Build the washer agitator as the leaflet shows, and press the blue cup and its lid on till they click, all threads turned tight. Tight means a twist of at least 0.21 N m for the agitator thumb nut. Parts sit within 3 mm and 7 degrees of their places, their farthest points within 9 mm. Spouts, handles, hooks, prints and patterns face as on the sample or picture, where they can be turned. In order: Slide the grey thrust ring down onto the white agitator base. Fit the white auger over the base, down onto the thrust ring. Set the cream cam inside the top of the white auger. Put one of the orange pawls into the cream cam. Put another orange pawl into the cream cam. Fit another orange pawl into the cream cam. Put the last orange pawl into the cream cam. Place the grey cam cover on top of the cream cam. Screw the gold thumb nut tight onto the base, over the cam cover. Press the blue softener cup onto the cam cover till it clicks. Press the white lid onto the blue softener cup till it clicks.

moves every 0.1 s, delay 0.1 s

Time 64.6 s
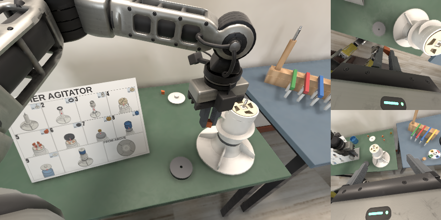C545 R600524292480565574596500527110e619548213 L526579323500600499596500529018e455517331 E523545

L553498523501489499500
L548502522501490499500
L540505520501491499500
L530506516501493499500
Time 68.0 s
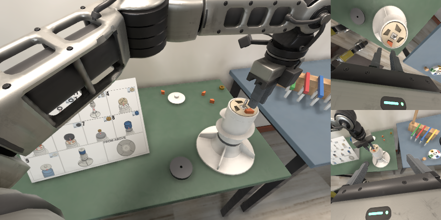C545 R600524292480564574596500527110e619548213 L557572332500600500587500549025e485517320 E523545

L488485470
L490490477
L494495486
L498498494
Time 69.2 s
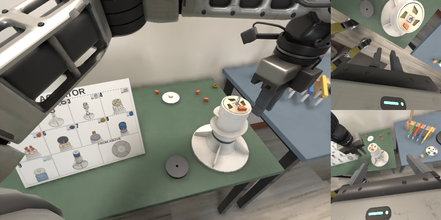C545 R600524292480564574596500527110e619548214 L551565318500600500587500549025e477511322 E523545

B500500449
L501500499500501500500 B500500442
B500500436
R500500499 B500500431
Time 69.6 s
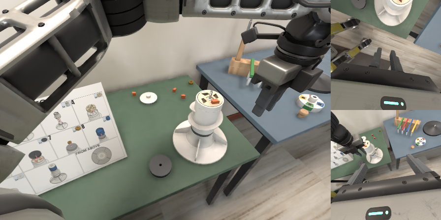C545 R600524292480564574596500527110e619548216 L551565318500600500587500549025e476511322 E523545

B500500427
B500500424
B500500422
B500500421
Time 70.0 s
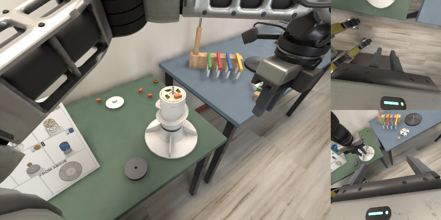C545 R600524292480564574596500527110e619548216 L551565318500600500587500549025e476511322 E523545

B500500422
B500500424
R500500500 B500500427
B500500432
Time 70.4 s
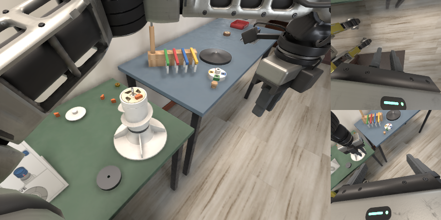C545 R600524292480564574596500527110e619548216 L551565318500600500587500549025e476511322 E523545

B500500437
B500500444
B500500451
B500500459
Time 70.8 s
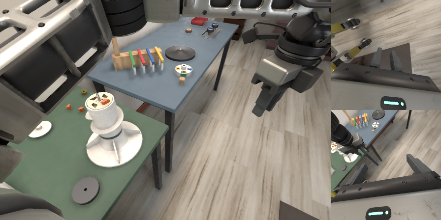C545 R600524292480564574596500527110e619548215 L551565318500600500587500549025e477511322 E523545

R499500501 B500500468
L499500501 B500500478
B500500488
R499500501 B502500496
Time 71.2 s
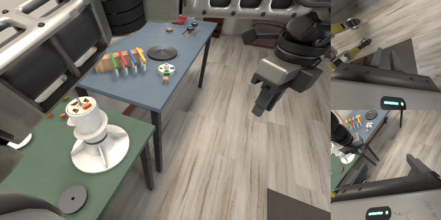C545 R600524292480564574596500527110e619548213 L551565318500600500587500549025e478511323 E523545

B508500500
B518500500
R501501502 B529500500
B540500500
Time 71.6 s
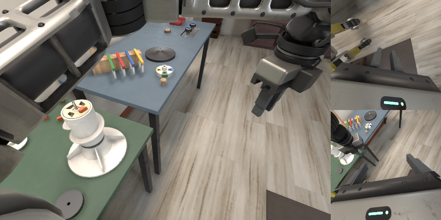C545 R600523292480564574596500527110e619548211 L551565318500600500587500549025e478511322 E523545

B548500500
B555500500
B560500500
B563500499
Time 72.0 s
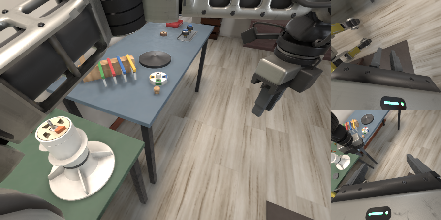C545 R600524292480564574596500527110e618548210 L551565318500600500587500549025e477511320 E523545

B565500499
B565500500
B563500500
B559500500
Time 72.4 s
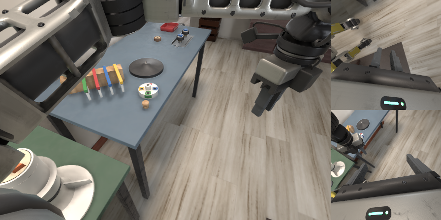C545 R600524292480565574596500527110e618548209 L551565318500600500587500549025e477511319 E523545

B554500500
B547500500
B539500500
B529500500
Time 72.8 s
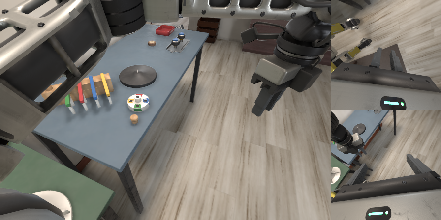C545 R600524292480565574596500527110e618548210 L550565318500600500587500549025e478511320 E523545

B519500500
B508500500
B501500503
B499500509
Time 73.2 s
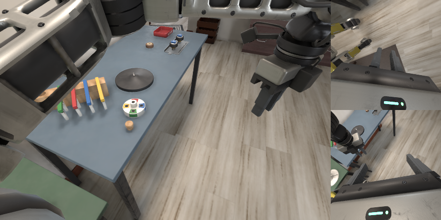C545 R600524292480565574596500527110e619548212 L550565318500600500587500549025e479511322 E523545

B500500518
B501500526
L499500501500499500500 B501500534
B500500541
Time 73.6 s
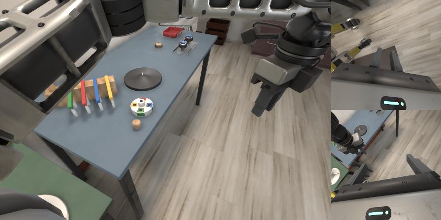C545 R600524292480564574596500527110e619548211 L550565318500600500587500549025e480511323 E523545

R499500501 B500500548
L499500500 B500500554
B500500560
B500500565
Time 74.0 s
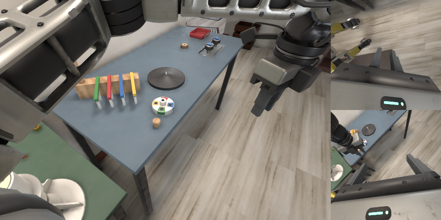C545 R600524293480565574596500527110e619548210 L550565318500600500587500549025e481511323 E523545

B500500570
L500500501 B500500573
B500500576
B500500579
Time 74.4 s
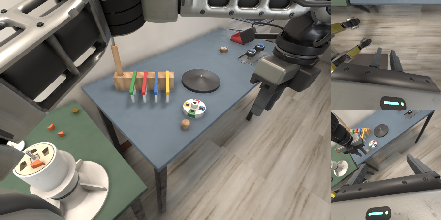C545 R600524293480565574596500527110e619548209 L550565318500600500587500549025e481511323 E523545

B500500581
B500500581
B500500581
B500500580
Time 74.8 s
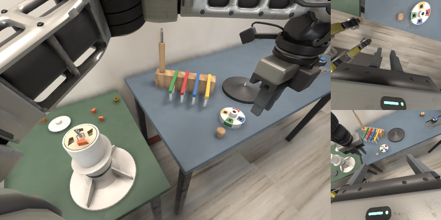C545 R600524293480565574596500527110e619548209 L550565318500600500587500549025e481511323 E523545

B500500578
B500500575
B500500572
B500500568
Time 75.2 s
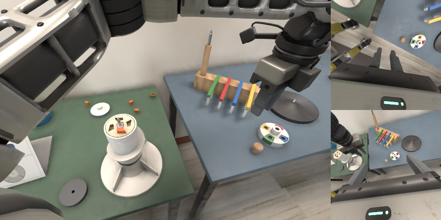C545 R600524293480565574596500527110e619548209 L550565318500600500587500549025e481511323 E523545

B500500563
B500500558
B500500552
B500500545
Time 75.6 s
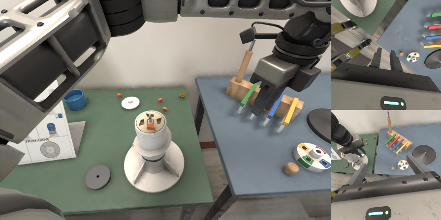C545 R600524293480565574596500527110e619548210 L550565318500600500587500549025e480511323 E523545

B500500538
L500500499 B500500531
B500500523
R501500499 L501500500 B500500515
